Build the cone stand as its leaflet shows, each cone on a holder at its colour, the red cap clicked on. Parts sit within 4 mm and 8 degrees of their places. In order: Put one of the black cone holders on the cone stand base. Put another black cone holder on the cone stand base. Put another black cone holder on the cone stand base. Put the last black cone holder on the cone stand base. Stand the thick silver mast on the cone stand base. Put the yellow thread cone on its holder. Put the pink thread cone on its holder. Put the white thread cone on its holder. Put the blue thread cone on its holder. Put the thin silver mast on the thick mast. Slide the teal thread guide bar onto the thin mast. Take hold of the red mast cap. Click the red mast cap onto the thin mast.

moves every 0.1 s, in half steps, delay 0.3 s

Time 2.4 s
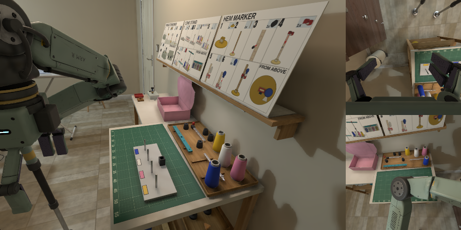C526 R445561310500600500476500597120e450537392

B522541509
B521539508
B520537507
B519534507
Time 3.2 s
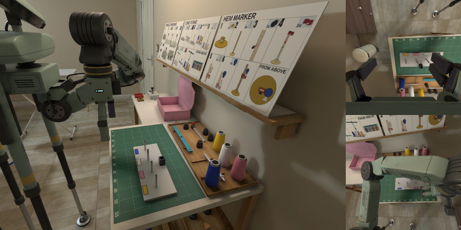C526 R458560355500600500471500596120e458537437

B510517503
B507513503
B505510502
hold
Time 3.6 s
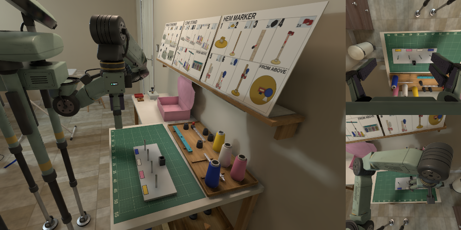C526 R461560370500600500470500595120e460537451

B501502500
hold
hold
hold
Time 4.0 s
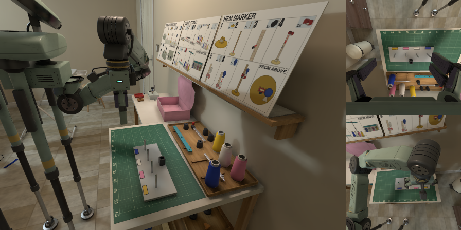C526 R462560375500600500469500595120e461537457

R507516505498496501460
R516534512496492501460
R531554526491482502460
R544566539484472503460
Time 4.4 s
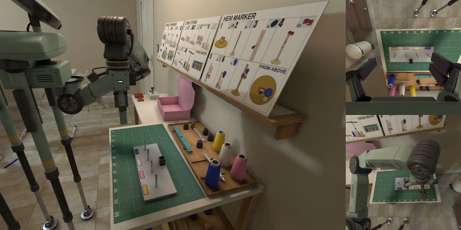C526 R462560375500600500469500595120e461537457

R555568548475462508460
R559562552469456511460
R564554556468450512466
R563546557471450512500
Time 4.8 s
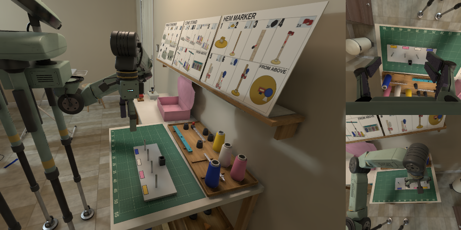C526 R468571380499600494457505590099e462545467

R568544560475446511500
R571544563482444510500
R573544566488442508500
R575544568491442508500
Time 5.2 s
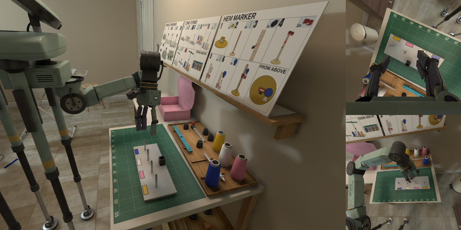C526 R481582391497596471429518568062e459561488

R577544568491440508500
R578544565491440508500
R578544565491440508500
R579546567490440506500
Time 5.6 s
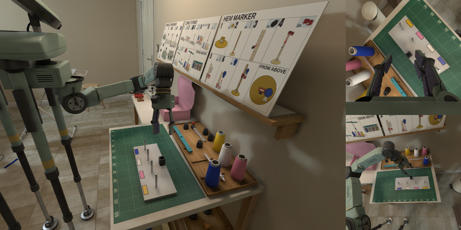C526 R496592405505592461406518530056e451570501

R579544567488440505500e480534523
R579544564488442505500e484530519
R582544561487440503500
R582544558489442502500
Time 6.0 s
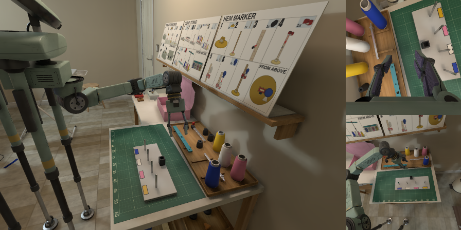C526 R513601419517590459402512487056e446575508

R574538552490448504500
R565534544491454505500
R545524530495468504500
R526514517498480504500
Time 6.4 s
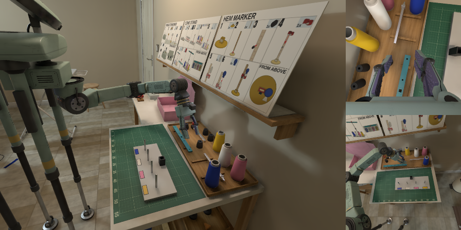C526 R530611432531587461416506446056e443581511

R512504505
R507500502500496500500
hold
hold
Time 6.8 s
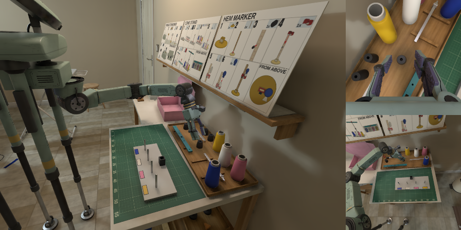C526 R540616439536587466432500427056e444582510

hold
hold
hold
R502518499
R503534497
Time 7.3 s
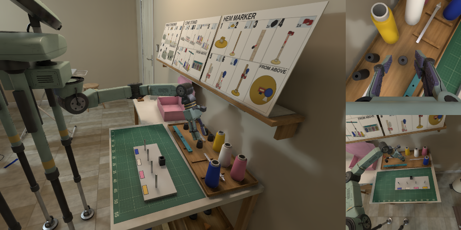C526 R541616439537587466433500425056e445582509

R503544497
R502544499
R500536500
R498530501
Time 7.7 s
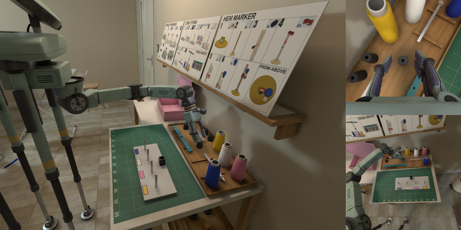C526 R541621439537587466433500426056e445584509

R500516500
hold
hold
R500500500500500500460
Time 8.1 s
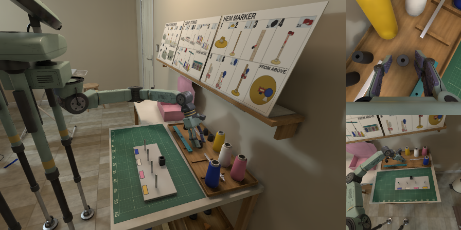C526 R541628439537587466433500426056e444588509

R500500500500500500460
R500500500500500500460
R500500500500500500460
R500500500500500500460
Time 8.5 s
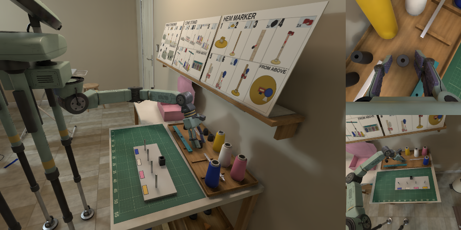C526 R541628439537587466433500426053e444588509

R500500500500500500466
hold
hold
hold
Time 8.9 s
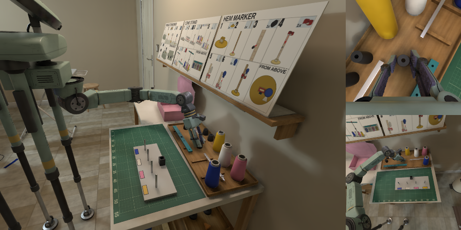C526 R541628439537587466433500426034e444588509

hold
R500482500
R500466500
R493462492500502500500e502490499
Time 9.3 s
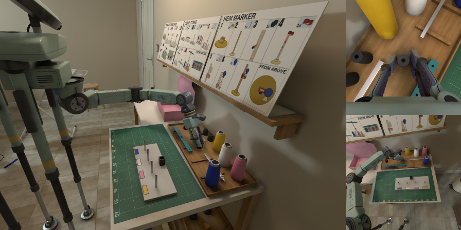C526 R541628439537587466433500426033e444588509

R486472481500506500500
R469476458501510502500
R455474441501514502500
R443472425501516502500
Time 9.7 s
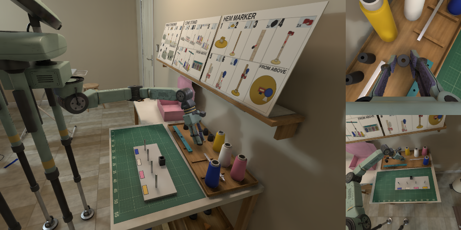C526 R540622438537586466432500426033e444586509

R439474421501518502500
R438474416501516502500
R438476416500514503500
R438478416500514503500
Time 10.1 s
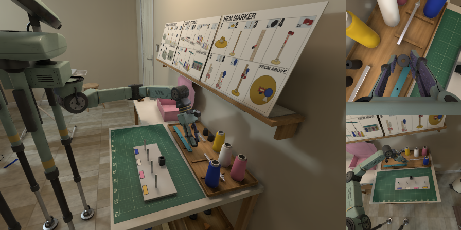C526 R531617425533587463425500433033e446583508

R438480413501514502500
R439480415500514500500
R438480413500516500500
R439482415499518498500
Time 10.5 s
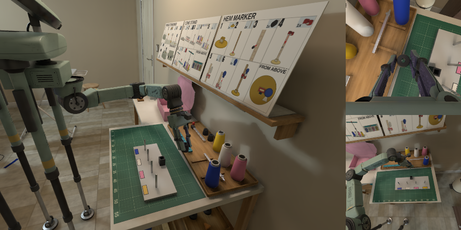C526 R517612407528588461419500442033e449580504

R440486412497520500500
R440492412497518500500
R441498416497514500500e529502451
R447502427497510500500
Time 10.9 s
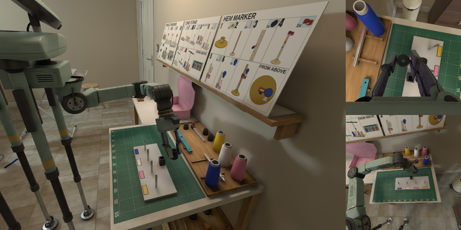C526 R505608389524588458413501451033e455575497

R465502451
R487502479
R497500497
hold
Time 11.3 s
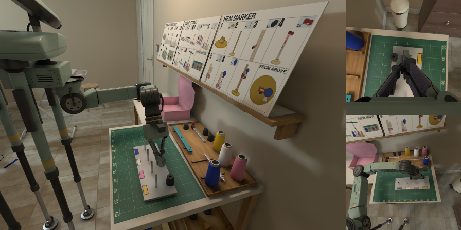C526 R493608373520587455408500460000e461575487

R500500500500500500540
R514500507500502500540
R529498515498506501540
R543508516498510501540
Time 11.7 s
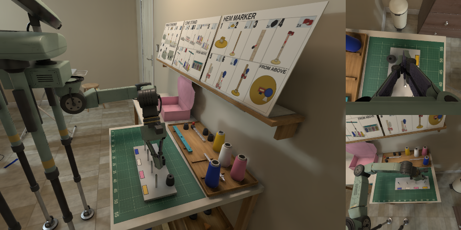C526 R492608371520587454408500460000e462575486

R547522512500512500540
R537530503502510499540
R522528494502508499540
R509518492499504498540
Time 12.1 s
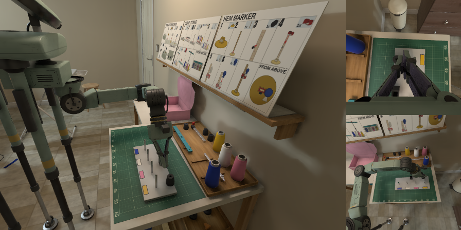C526 R498609374517587453407499465001e461576486

R503508497499502498535
R500502500
hold
hold
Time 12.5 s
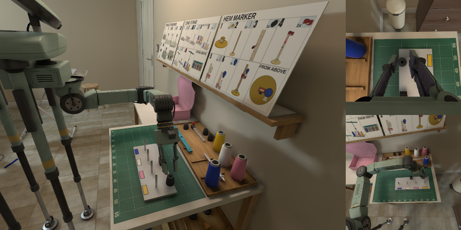C526 R503613373515587452405500469034e462580485

hold
hold
R501518502
R503536503
R503546503
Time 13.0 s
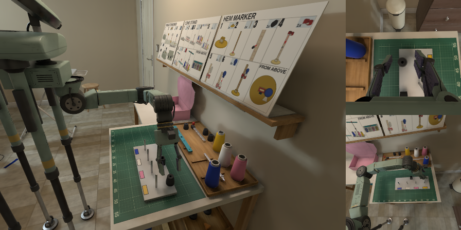C526 R503614373515587452405500469055e462580485

R503544503
R500540503
R500530503
R500516500
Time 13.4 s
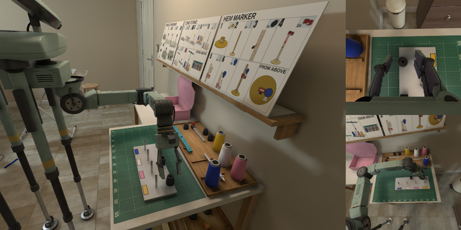C526 R503619373515587452405500469055e462583486

R500506500
hold
R500500500500500500460
R500498500500500500460
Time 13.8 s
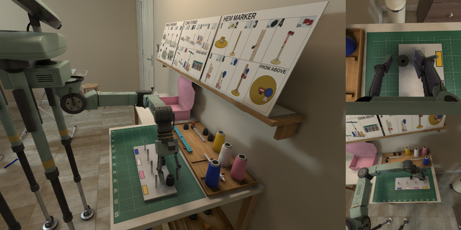C526 R503626374515587452405500469055e461586486

R500498500500500500460
R500500500500500500460
R500500500500500500460
R500500500500500500465
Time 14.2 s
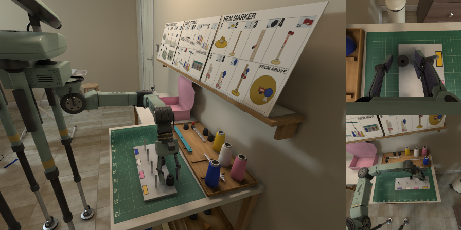C526 R503626374515587452405500469051e461586486

hold
hold
hold
hold
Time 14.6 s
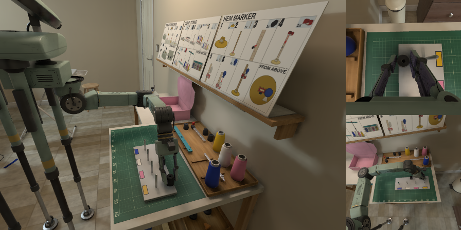C526 R503626374515587452405500469033e461586486

R500480500
R500458500
R489432499500504500500
R473422497503508500500
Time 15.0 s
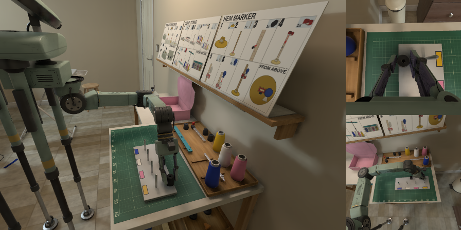C526 R503626374515587452405500469032e461586486

R456430486502510499500
R445452476500510500500
R451478474498508501500
R466496479
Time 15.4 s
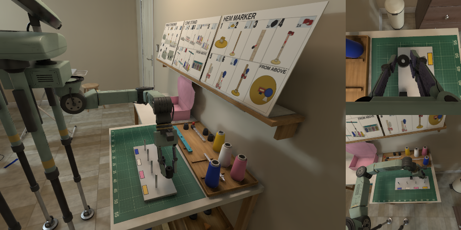C526 R501613374514587452404500472032e462580486

R481504487e503510495
R492502494498502501500
hold
R500500500
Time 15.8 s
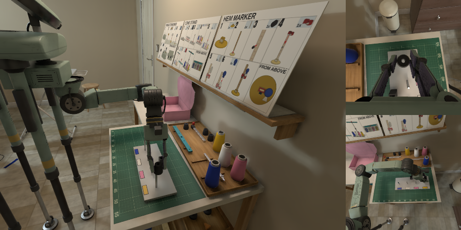C526 R491607369512587451403500477032e463576484

hold
R500500500
hold
hold
R499506498502500499500
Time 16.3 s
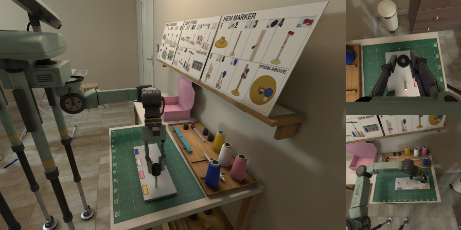C526 R490608368511586451403500478032e463577483

R500514497
R500520497
R500520500
hold
R500506500
hold
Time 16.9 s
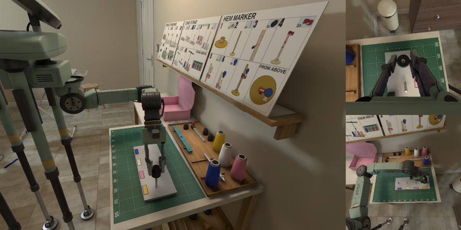C526 R490610368512587451403501478032e463578483

hold
R500522500
R500546500
R500558500
R499558498
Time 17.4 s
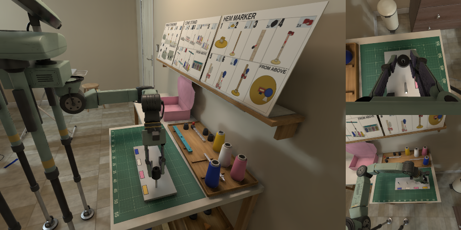C526 R490612368512587451403501478032e463579483

R499546498
R499532498
R499516498
hold
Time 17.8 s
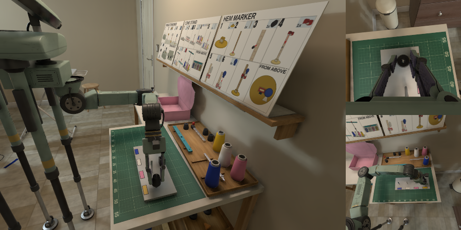C526 R490622368512587451403500478032e462584484

hold
R500502500501500502516
hold
R499502498500500500500
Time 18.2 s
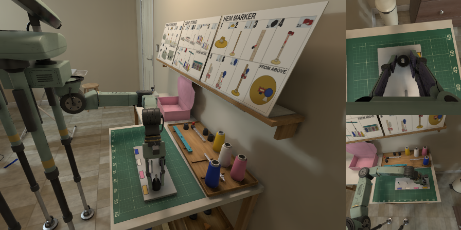C526 R490626368512587451403501478032e462586485

hold
R500500500
hold
hold
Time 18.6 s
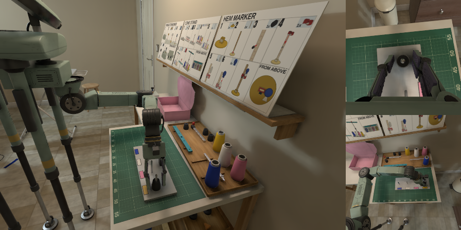C526 R490626368511587452403500478048e462586484

hold
R500482500
R500464500
R500442500
R500434500
R500438500
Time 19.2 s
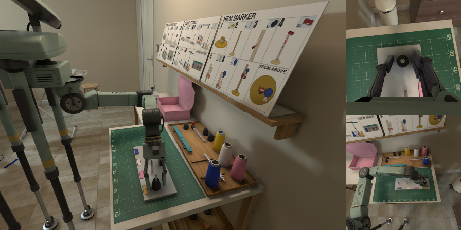C526 R490625368511587452403500478049e462586484

R503450503
R512468514499494498500
R523484530497486497507
R540496555496476495500
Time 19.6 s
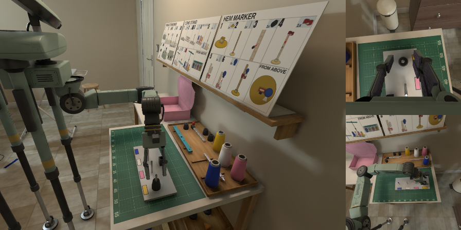C526 R490613368511587452403500478049e463579484

R553500576493470495500
R562502589493464495500
R567502593493462495500
R567504593493464495500e459522554
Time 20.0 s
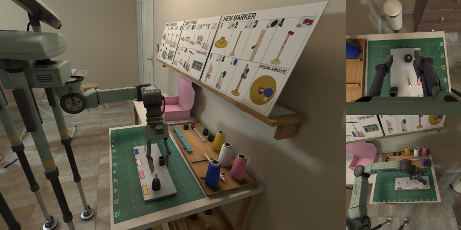C526 R494608374518586452405502469054e460577488

R566506591493466495500
R569508591495468497500
R569508591496468498500
R569508591496470498500
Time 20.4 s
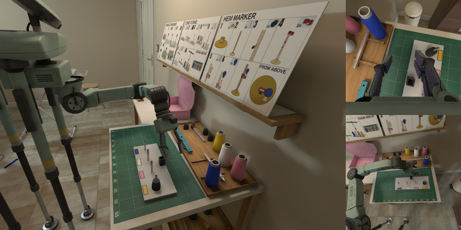C526 R508609393533582454416502445056e452580501

R570508593496470498500
R570510590497468497500
R569510586497468497500
R572512589496464495500
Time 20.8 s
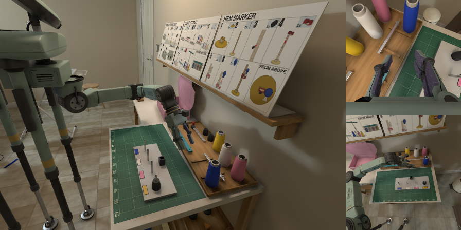C526 R522610412544580459431501427056e445583509

R572512589498464494500
R573514590498464494500
R573514587498464494500
R568516579499470496500
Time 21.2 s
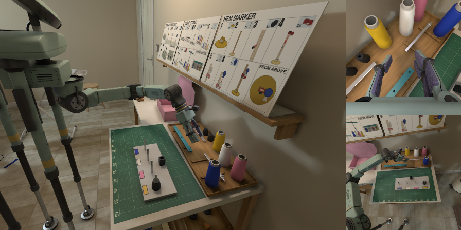C526 R537612431554578468450500413056e441584512

R559514565500478497500
R543510547502486499500
R526506527502492499500
R513502512
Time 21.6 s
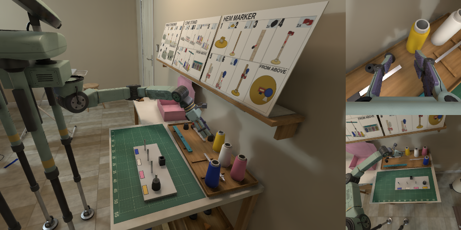C526 R552616449562576481472499404056e441586512

hold
hold
R500502500
hold
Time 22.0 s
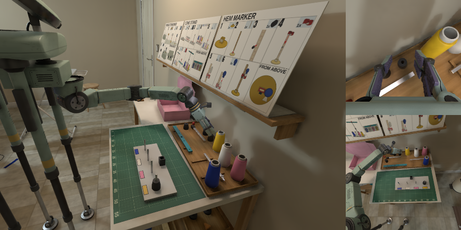C526 R559617456564576486479500402056e443586510

R500500500
hold
hold
hold
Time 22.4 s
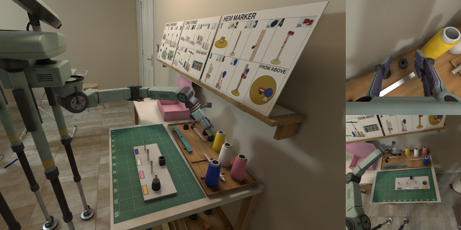C526 R559617456564576486479500402056e443586510

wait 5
R501516502502500509500
R503532500503500516500
R503540497504500517500
R502538499504500517500
R503532500504500517500
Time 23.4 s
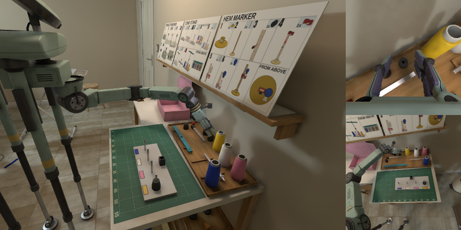C526 R559619456561578487479500402056e444586510

R501528502503500516500
R500516500
hold
hold
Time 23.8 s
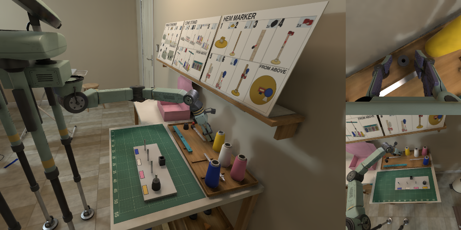C526 R560627456551585489479500402056e448585505

R500500500500500500460
R500500500500500500460
R500500500500500500460
R500500500500500500460
R502500499500500500460
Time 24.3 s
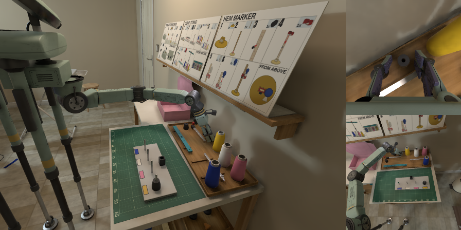C526 R560628456549587489479500402055e450585504

R502500499500500500465
hold
hold
hold
